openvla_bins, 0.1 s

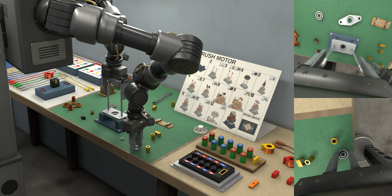R -42 180 1546, -1 92 39, -60 31 -74, 31. L -135 -22 1696, -2 92 40, 72 28 -63, 101. Base. Camera 1678, 1 -92 -40

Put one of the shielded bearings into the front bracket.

128 123 127 128 128 128 62 128 124 126 128 128 128 235 128 128 128
